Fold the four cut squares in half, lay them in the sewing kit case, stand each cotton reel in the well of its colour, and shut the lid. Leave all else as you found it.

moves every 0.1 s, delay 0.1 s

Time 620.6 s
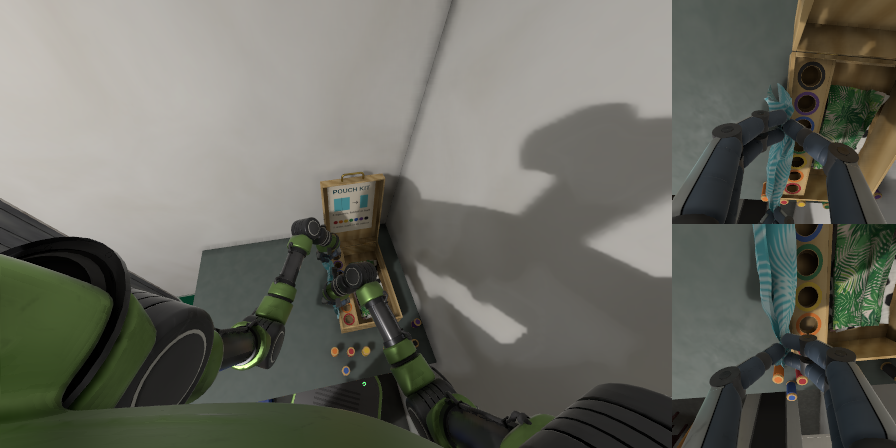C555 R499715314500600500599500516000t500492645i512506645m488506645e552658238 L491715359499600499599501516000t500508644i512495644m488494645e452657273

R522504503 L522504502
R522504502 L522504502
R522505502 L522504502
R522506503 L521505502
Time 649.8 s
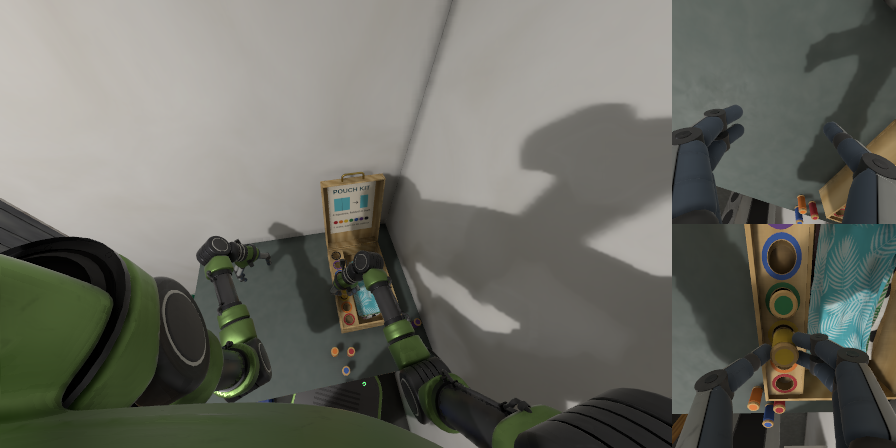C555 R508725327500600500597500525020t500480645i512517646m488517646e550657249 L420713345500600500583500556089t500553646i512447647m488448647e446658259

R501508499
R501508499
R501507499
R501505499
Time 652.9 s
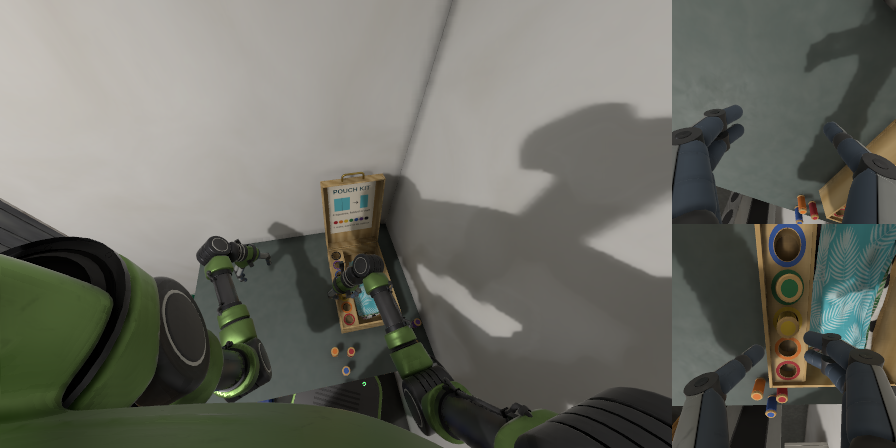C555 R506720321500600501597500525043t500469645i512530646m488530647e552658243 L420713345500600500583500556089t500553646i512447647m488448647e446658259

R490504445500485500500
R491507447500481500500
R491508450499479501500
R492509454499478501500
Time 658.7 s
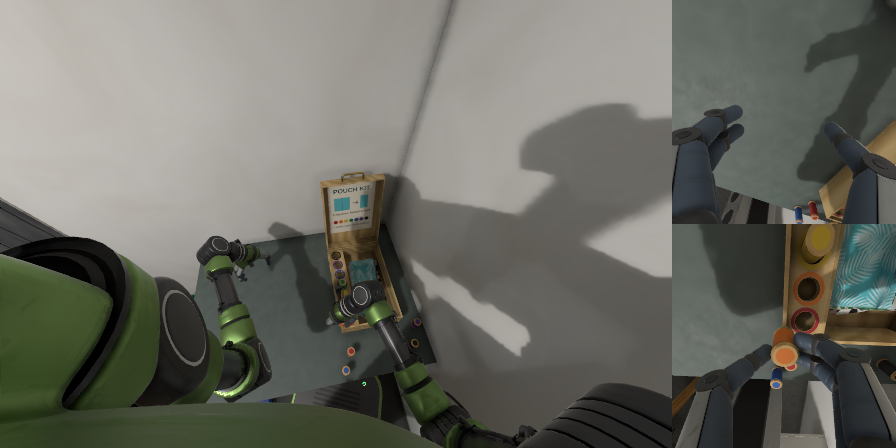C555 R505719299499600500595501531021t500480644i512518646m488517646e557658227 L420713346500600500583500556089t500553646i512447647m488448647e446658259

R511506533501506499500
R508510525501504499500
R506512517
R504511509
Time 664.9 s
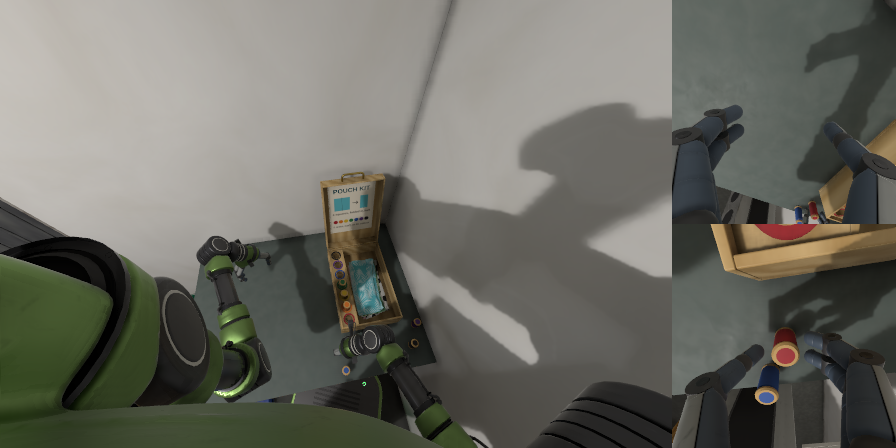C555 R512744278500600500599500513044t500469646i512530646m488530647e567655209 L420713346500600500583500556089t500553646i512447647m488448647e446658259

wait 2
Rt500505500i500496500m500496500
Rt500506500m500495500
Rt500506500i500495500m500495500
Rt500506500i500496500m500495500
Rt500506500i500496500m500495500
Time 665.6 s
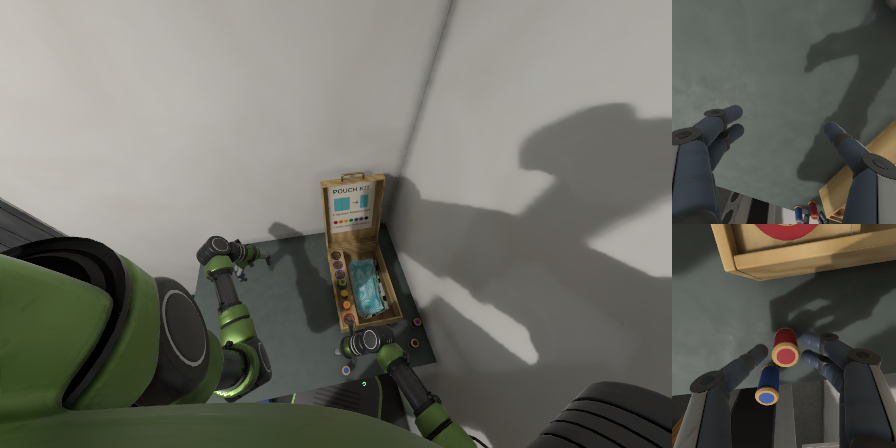C555 R512744278500600500599500513035t500474646i512526646m488526647e567655209 L420713346500600500583500556089t500553646i512447647m488448647e446658259

Rt500506500i500496500m500495500
Rt500506500i500496500m500495500
Rt500506500i500496500m500495500
Rt500501499i500496500m500500499
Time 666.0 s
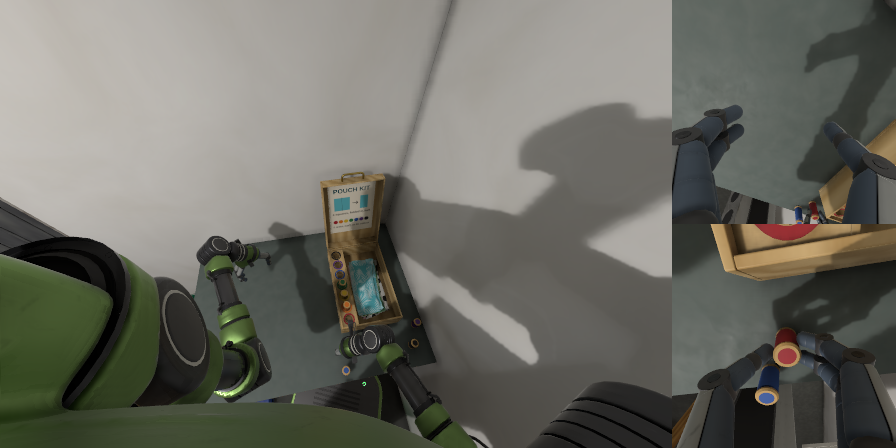C555 R512744278500600500599500513024t500481646i512522646m488521647e567655209 L420713346500600500583500556089t500553646i512447647m488448647e446658259

Rt500504499i500499500m500497499
Rt500508497i500496499m500494498
Rt500511496i500494498m500491498
Rt500508497i500494498m500493498
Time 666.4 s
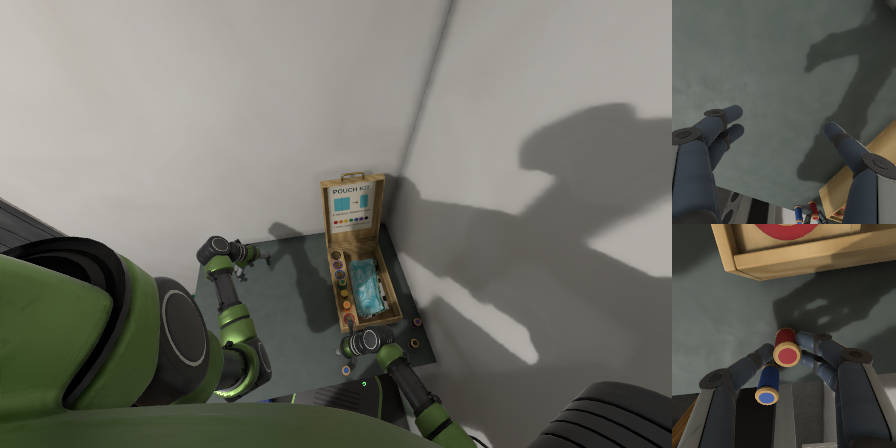C555 R512744278500600500599500513022t500482646i512521647m488521647e567655210 L420713346500600500583500556089t500553646i512447647m488448647e446658259

Rt500508497m500492498
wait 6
R500497499
R500493499
R500485499
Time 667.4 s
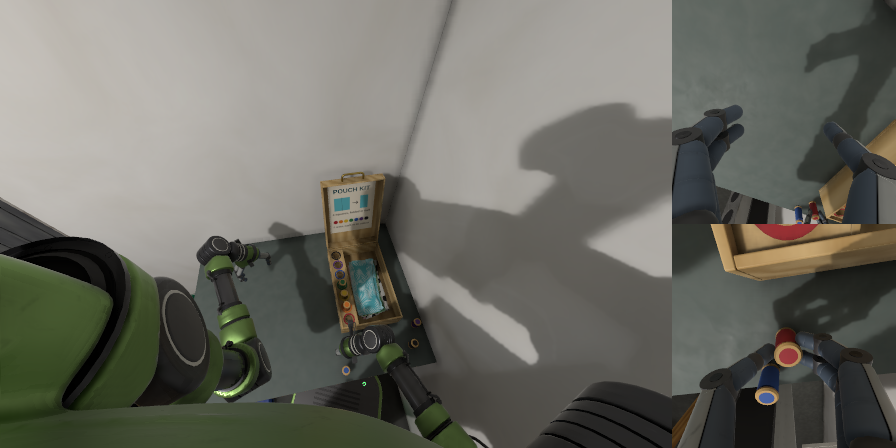C555 R512744278500600500599500513021t500483645i512521647m488521647e567655209 L420713346500600500583500556089t500553646i512447647m488448647e446658259

R500477500
R500467501
R500460503
R500456508
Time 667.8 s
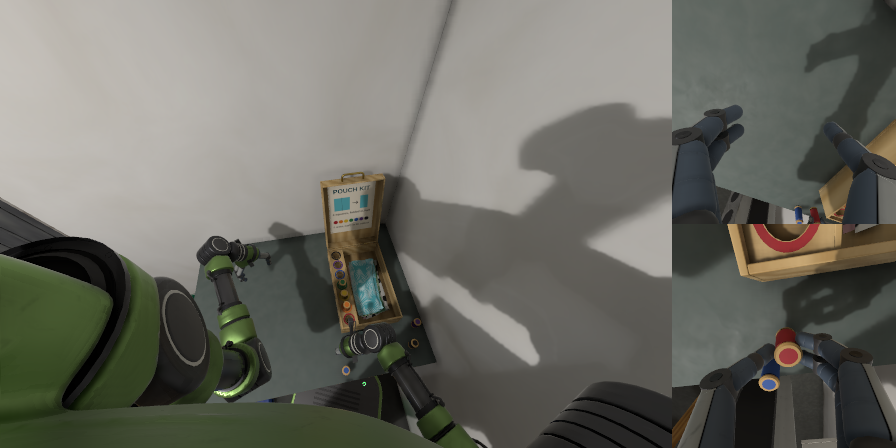C555 R512737278500600500599500513021t500483645i512521647m488521647e568654208 L420713346500600500583500556089t500553646i512447647m488448647e446658259

R499457514
R499464525
R498472535
R498481542
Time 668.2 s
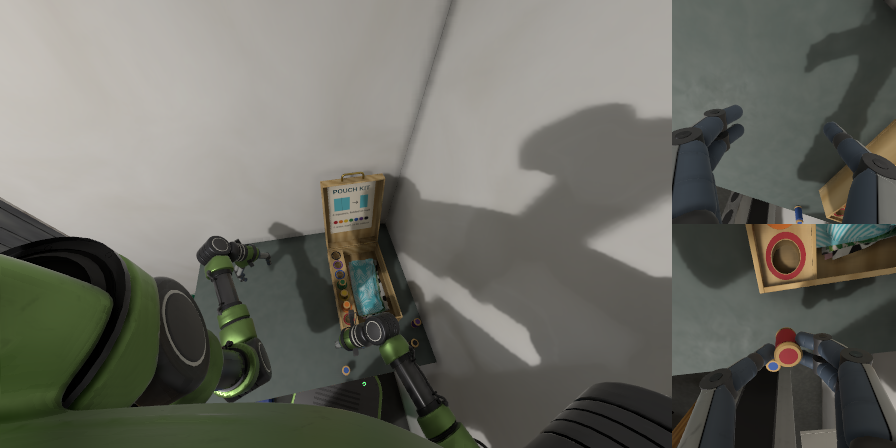C555 R512723282500600500599500513021t500483645i512521647m488521647e567654208 L420713346500600500583500556089t500553646i512447647m488448647e446658260

R498489544
R498497541
R498504536
R499509527
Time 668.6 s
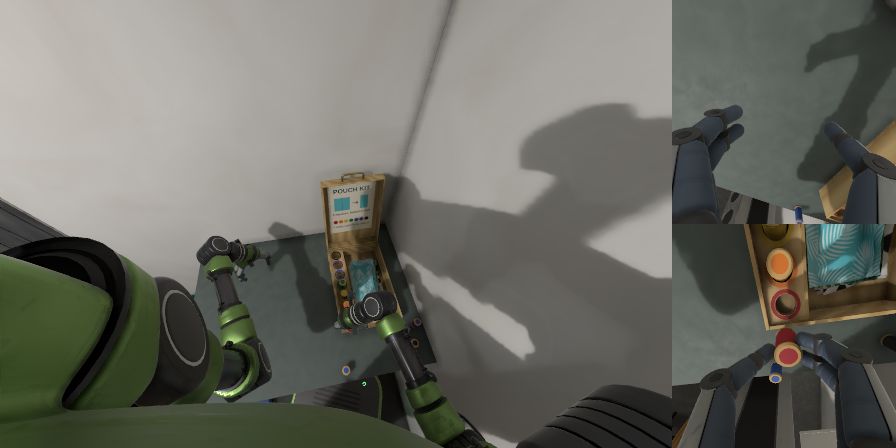C555 R511719296500600500599500513021t500483645i512521647m488521647e561657218 L420713345500600500583500556089t500553646i512447647m488448647e446658259

R499512519
R500511510
R500509504
R500505501
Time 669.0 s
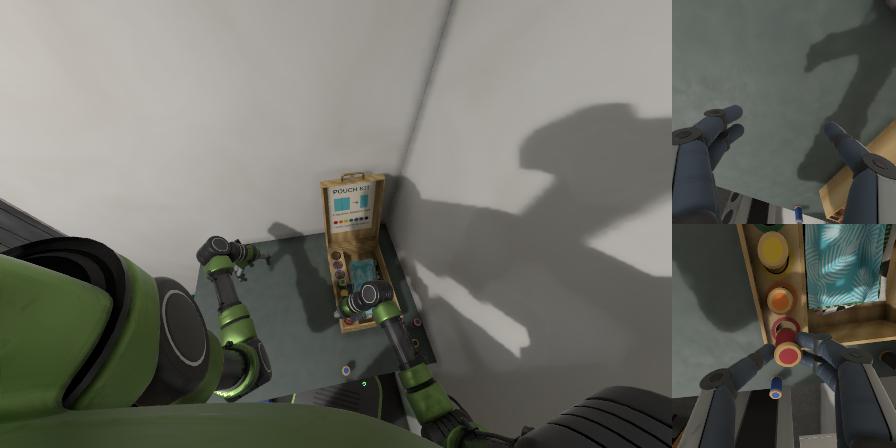C555 R511722303500600500599500513021t500483645i512521647m488521647e558658225 L420713345500600500583500556089t500553646i512447647m488448647e446658259

hold
hold
hold
R501501499
R501502498
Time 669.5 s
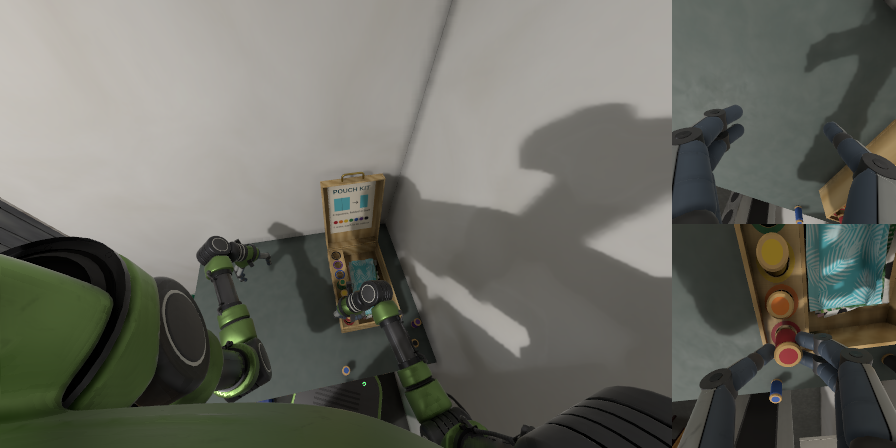C555 R511724304500600500599500513021t500483645i512521647m488521647e558658226 L420713345500600500583500556089t500553646i512447647m488448647e446658259

R501504498
R500505498
R500507499
R500508499
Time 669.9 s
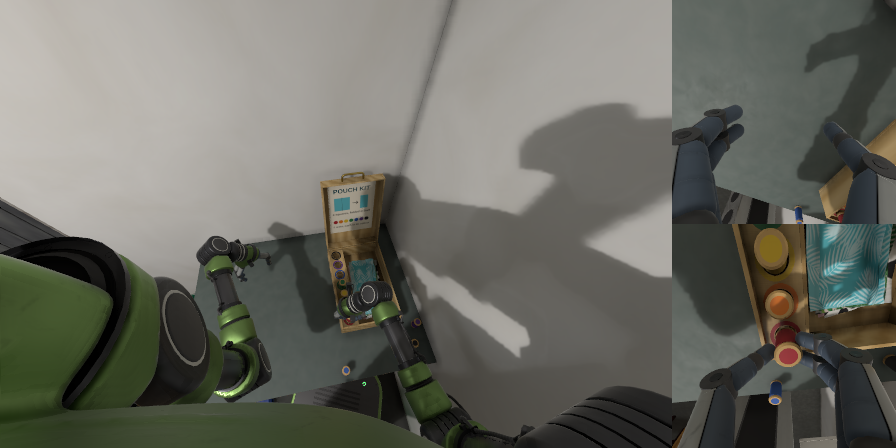C555 R511725304500600500599500513021t500483645i512521647m488521647e558658226 L420713345500600500583500556089t500553646i512447647m488448647e446658259

R500509499
R501509499t500507498i500493498
R501508499
R501506499
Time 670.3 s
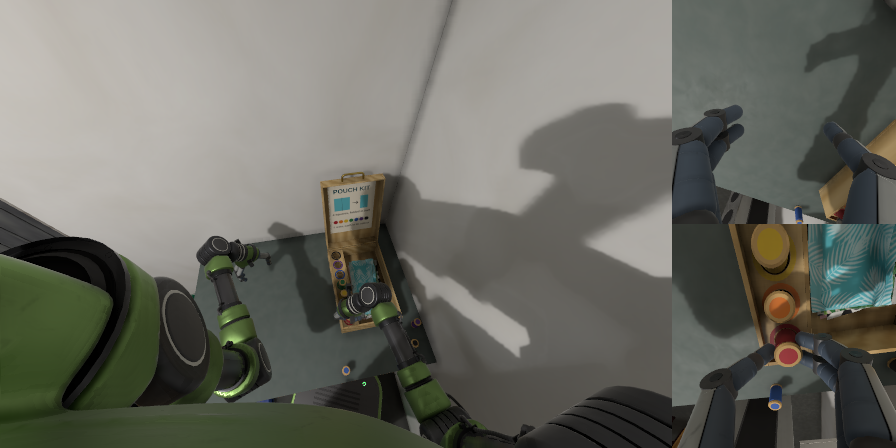C555 R511728304500600500599500513021t500483645i512521647m488521647e557658226 L420713345500600500583500556089t500553646i512447647m488448647e446658259

R500504499
hold
hold
hold
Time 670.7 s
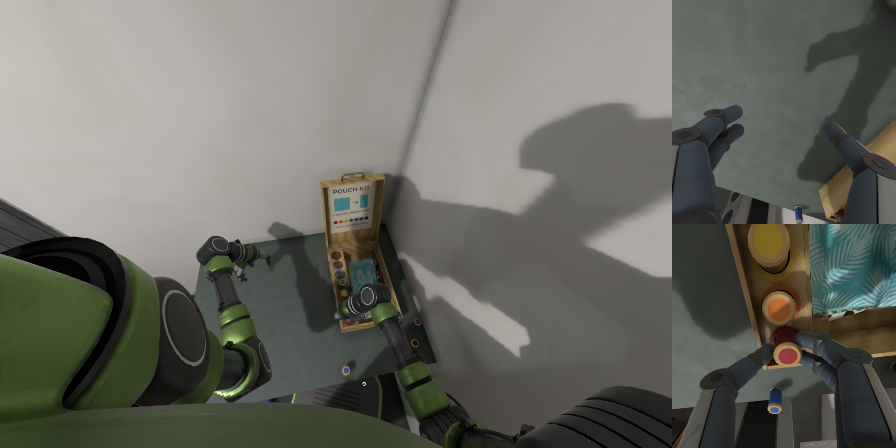C555 R511730304500600500599500513021t500483646i512520646m488520647e557658227 L420713345500600500583500556089t500553646i512447647m488448647e446658259

Rt500506498i500495498m500495498
Rt500502499i500498499m500498499
Rt500499500i500501500m500501500
Rt500498500i500502500m500502500
Rt500497500i500504500m500503500
Rt500496500i500505500m500504500
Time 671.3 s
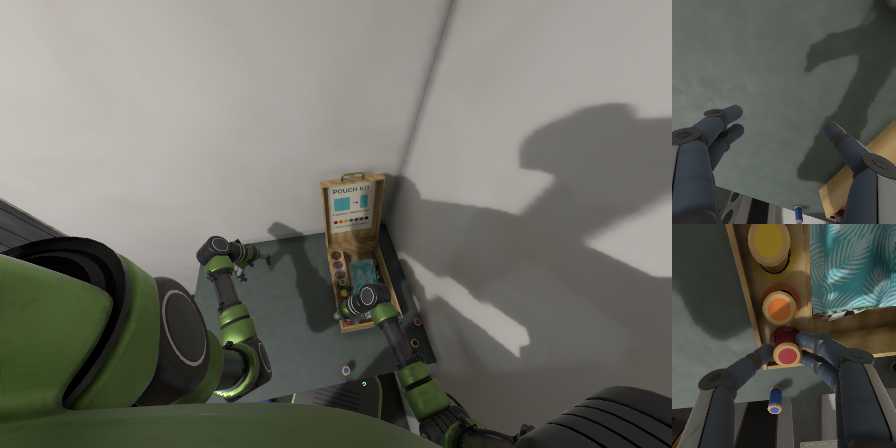C555 R511730304500600500599500513024t500481646i512522646m488522647e557658227 L420713345500600500583500556089t500553646i512447647m488448647e446658259

Rt500488500i500509500m500509500
Rt500490500i500506500m500507500
Rm500504500
hold
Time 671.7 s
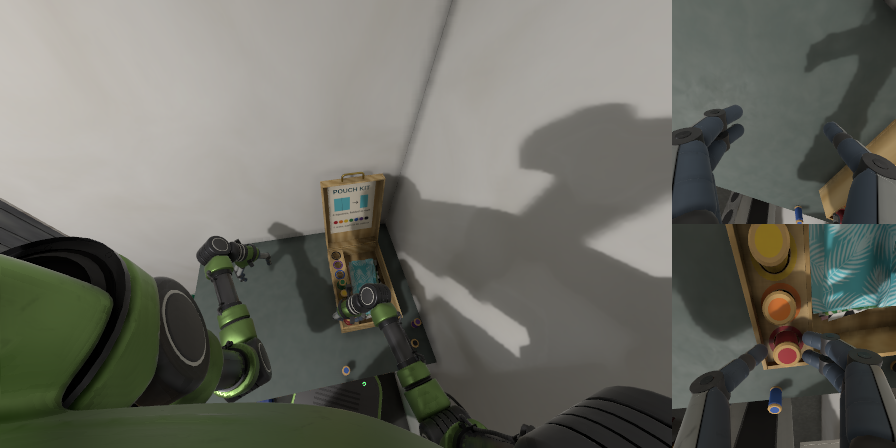C555 R511730304500600500599500513041t500471646i512529646m488529647e557658227 L420713345500600500583500556089t500553646i512447647m488448647e446658259

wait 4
R501499499
R501495499
R500489499
R500480496
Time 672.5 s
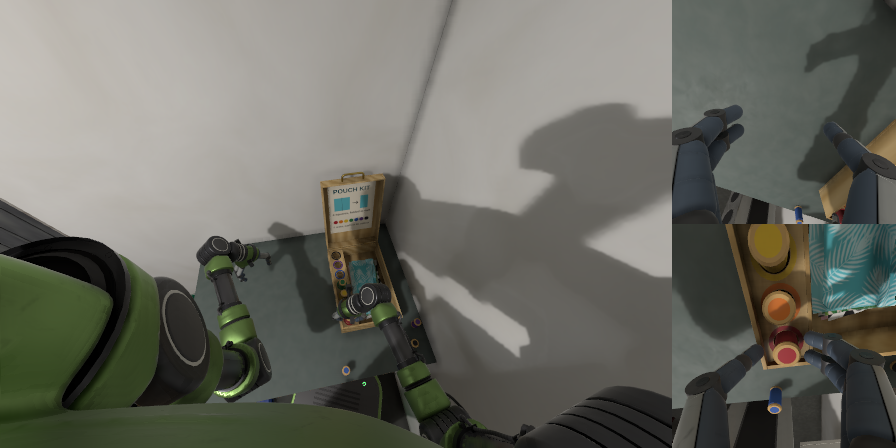C555 R511729304500600500599500513044t500469646i512530646m488530647e557658226 L420713345500600500583500556089t500553646i512447647m488448647e446658259

R499473492
R499474478
R498480464500499500500
R497491452500496500500
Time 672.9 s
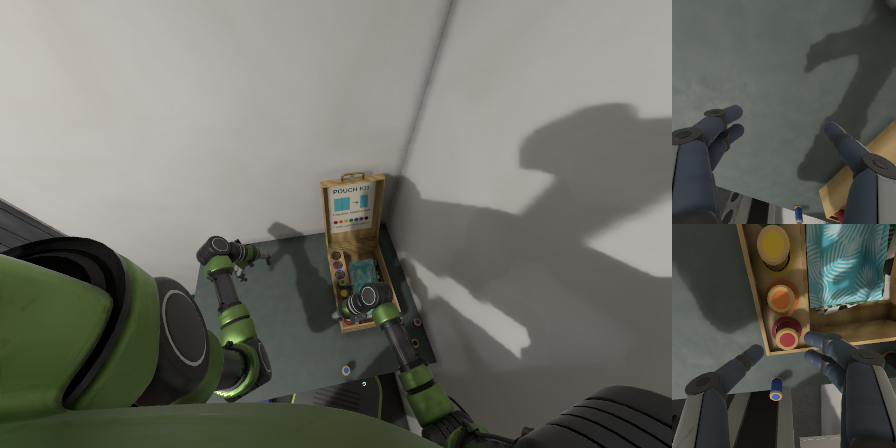C555 R511722302500600501599500513044t500469646i512530646m488530647e559658223 L420713345500600500583500556089t500553646i512447647m488448647e446658259

R496499447500492500500
R496507446500488500500
R497511447499486500500
R497515448499483501500
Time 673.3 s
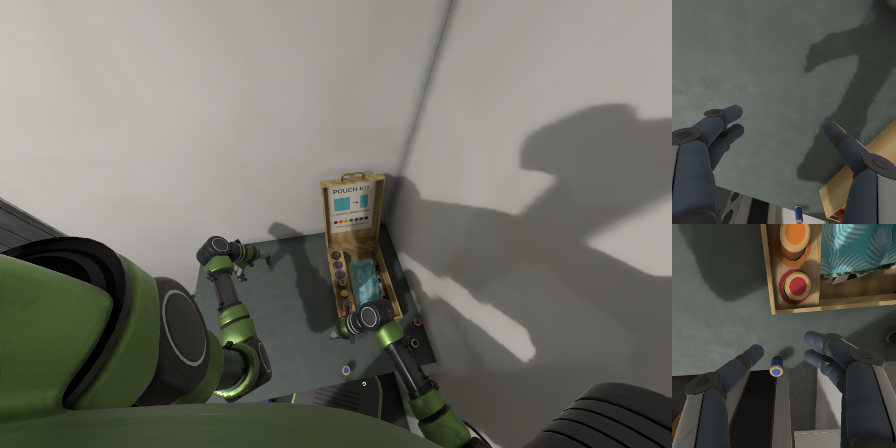C555 R509720286500600501598499521044t500469646i512530646m488530647e565656213 L420713346500600500583500556089t500553646i512447647m488448647e446658259

R497518450499482501500
R497525455500483501500
R497531462500486500500
R498536473500491500500
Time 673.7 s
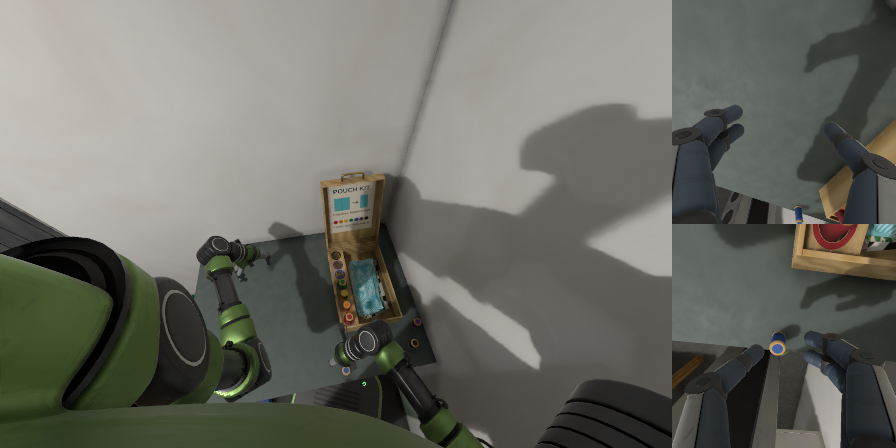C555 R508726270500600500592500539044t500469646i512530646m488530647e573653207 L420713346500600500583500556089t500553646i512447647m488448647e446658259

R499536483
R500533492
R500527497
R500520499
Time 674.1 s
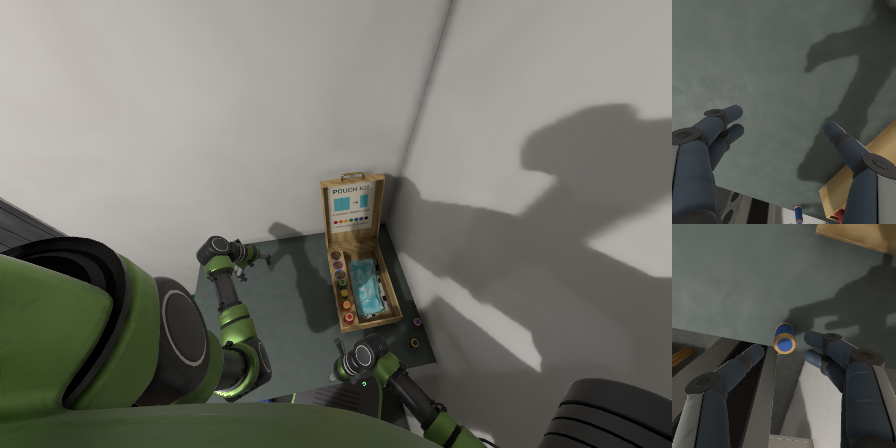C555 R507738263500600500589500546044t500469646i512530646m488530647e575653209 L420713346500600500583500556089t500553646i512447647m488448647e446658259

R500513499
hold
hold
hold
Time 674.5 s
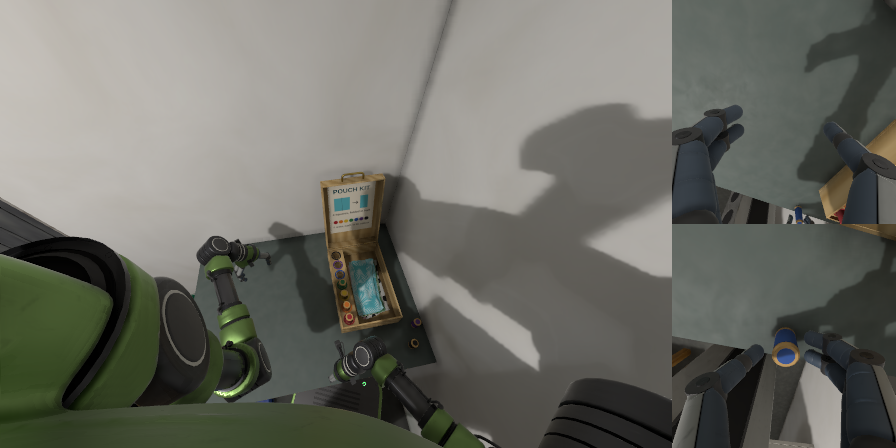C555 R507744263500600500589500546044t500469646i512530646m488530647e574654210 L420713346500600500583500556089t500553646i512447647m488448647e446658259

hold
Rt500506500i500495500m500495500
hold
Rt500506500i500495500m500495500
Rt500506500i500495500m500495500
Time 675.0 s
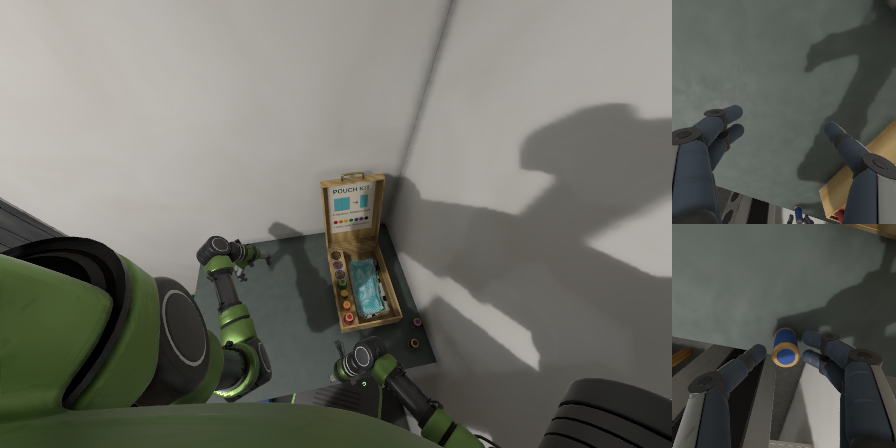C555 R507744263500600500589500546037t500473646i512527646m488527647e574654210 L420713346500600500583500556089t500553646i512447647m488448647e446658259

Rt500506500i500495500m500495500
Rt500506500i500495500m500495500
Rt500506500i500495500m500495500
Rt500506500i500495500m500494500
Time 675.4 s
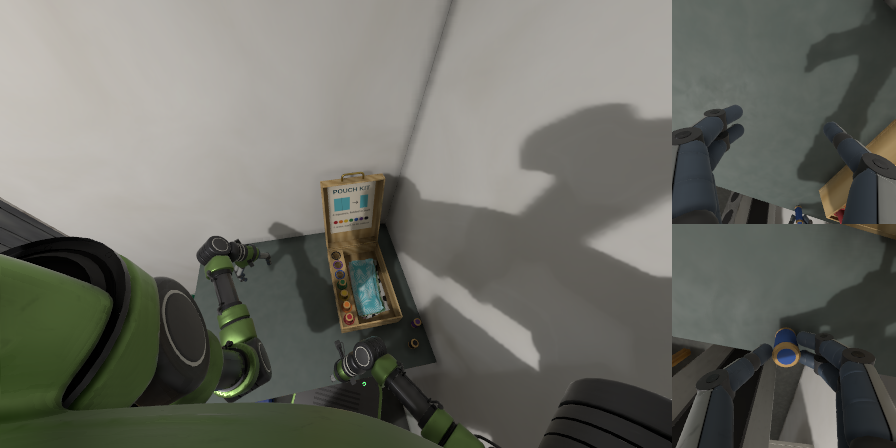C555 R507744263500600500589500546025t500480646i512522646m488521647e574654210 L420713346500600500583500556089t500553646i512447647m488448647e446658259

Rt500502499i500499500m500498499
Rt500506497i500497499m500496498
Rt500510496i500494498m500493497
Rt500512495i500492497m500490497
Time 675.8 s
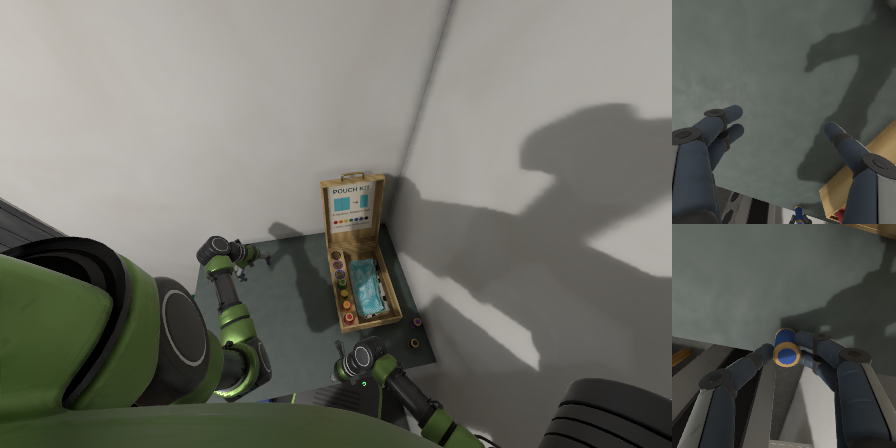C555 R507744263500600500589500546022t500482646i512520647m488520647e574654210 L420713346500600500583500556089t500553646i512447647m488448647e446658259

Rt500511496
Ri500492497
hold
hold
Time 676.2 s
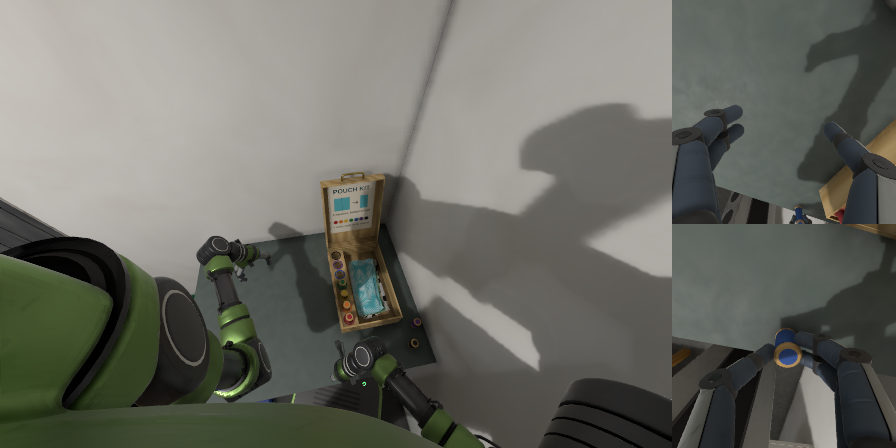C555 R507744263500600500589500546020t500483645i512520646m488520647e574654210 L420713346500600500583500556089t500553646i512447647m488448647e446658259

R500497500
R500493500
R500485500
R500477500
R500467502500501500500
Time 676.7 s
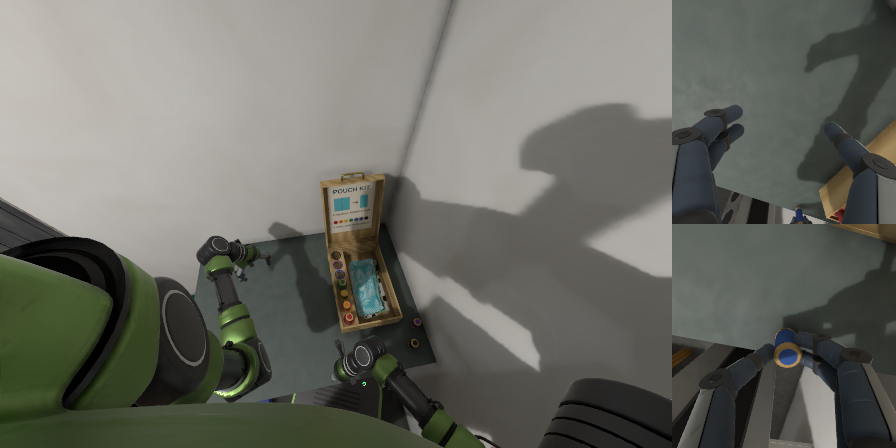C555 R507742263500600500589500546020t500483645i512520646m488520647e574654209 L420713346500600500583500556089t500553646i512447647m488448647e446658259

R500460505500502500500
R501457511500506500500
R502457518500509500500
R502461526500512500500
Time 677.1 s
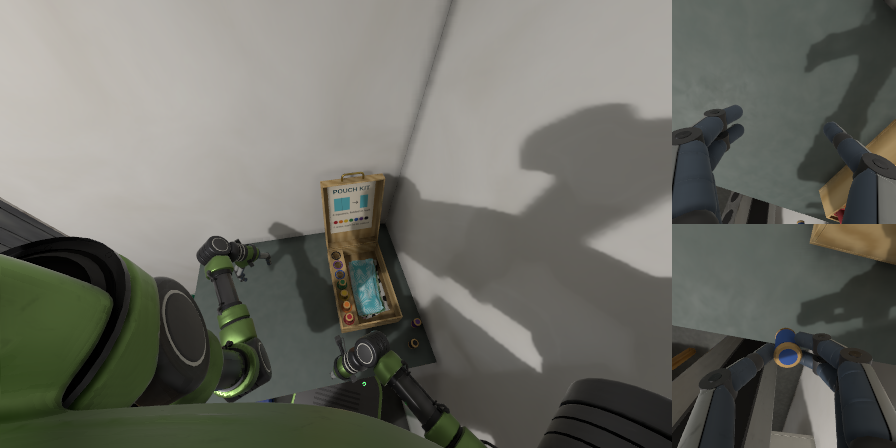C555 R507730264500600500590500544020t500483645i512520646m488520647e576653207 L420713346500600500583500556089t500553646i512447647m488448647e446658259

R503466533500513500500
R504474539500513500500
R505480543500512500500
R505484546500511500500
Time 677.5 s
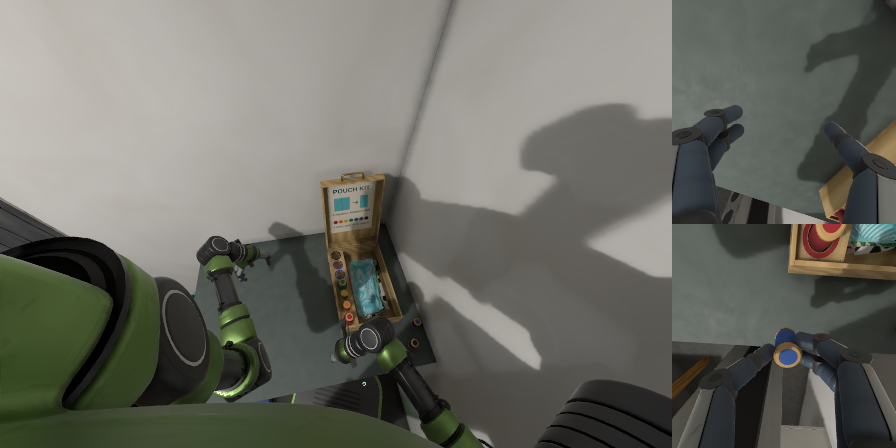C555 R508718275500600500595501531020t500483645i512520646m488520647e571654207 L420713346500600500583500556089t500553646i512447647m488448647e446658259

R505487546500510499500
R504490547500508499500
R503493548501506499500
R500496548
